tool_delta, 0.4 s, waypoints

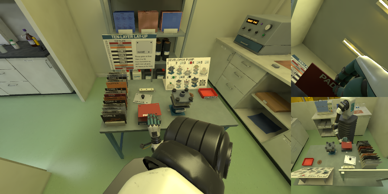R 29 599 399, -10 -19 98, -15 -97 -20, 0, tips 16 41 123, 21 53 126, 5 53 125, -12 52 121, -27 50 109. Base. Head -52 46. Camera 706, 0 72 70, 100 0 0

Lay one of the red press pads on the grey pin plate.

R503483497500500500500t502533481i498477489m500493496r500497499 B500500500
